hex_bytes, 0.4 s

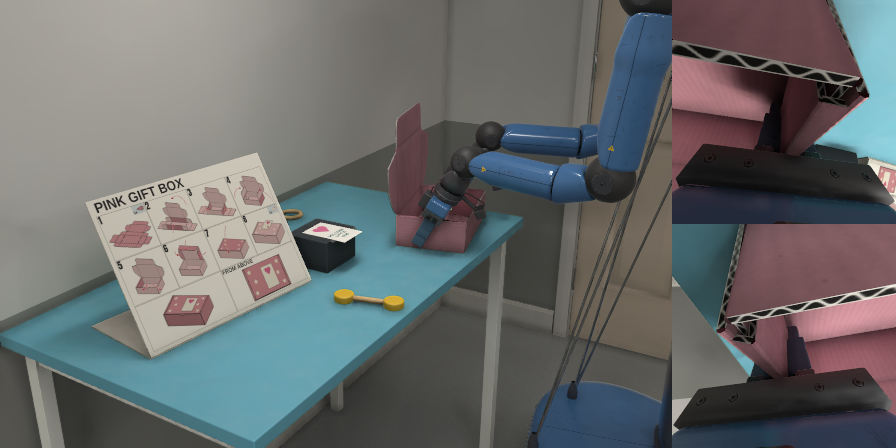R 276 669 1904, -47 87 17, -35 -1 -94, 14. L 187 674 1676, -44 89 16, -35 -1 -94, 13. Base. Camera 697, -1 35 94, 100 2 0

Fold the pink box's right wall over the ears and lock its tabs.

86F7E18BE800800800DCD800800800800800800F6D800800800
